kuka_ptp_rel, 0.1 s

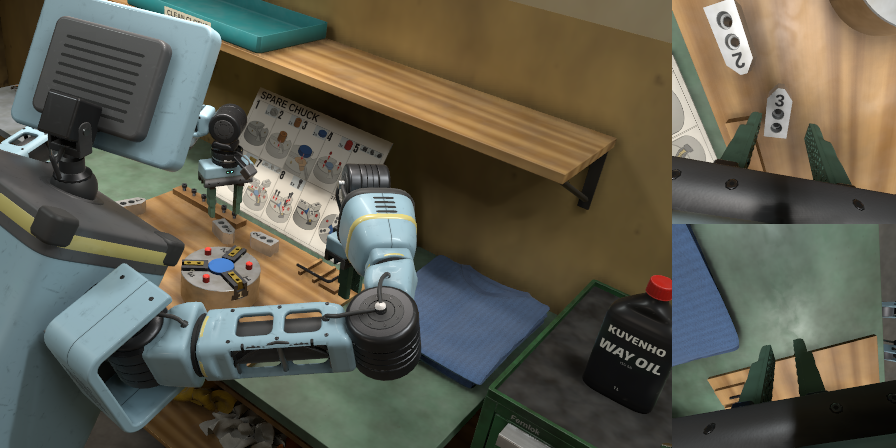R joints 143 57 -93 106 -75 101 -37, 480 -301 160, 0 -1 -100, -100 3 0, 22. L joints 128 27 -90 83 96 -95 -55, 574 142 89, -1 0 -100, -93 35 1, 47. Torso joints 349. Base. Camera -377 -901 893, 69 52 -50, 65 -75 11

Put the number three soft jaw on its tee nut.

R: PTP_REL {A1 0.02, A2 -0.06, A3 0.01, A4 -0.08, A5 0.01, A6 0.03, A7 -0.01}
L: PTP_REL {A1 -0.03, A2 0.18, A3 0.07, A4 -0.08, A5 -0.07, A6 0.04, A7 0.52}
